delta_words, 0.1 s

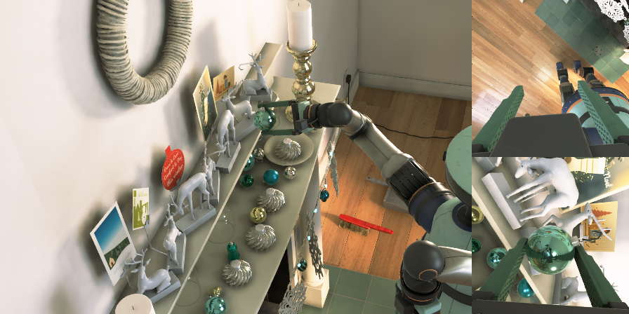R -57 1226 1431, -90 27 35, -5 -84 54, 66. L 216 1166 692, 0 100 0, -41 0 91, 80. Camera 2608, -8 69 72, 99 11 0

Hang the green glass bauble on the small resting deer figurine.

R right 11 up 1 away 44 ccw 4 close 2 L right 0
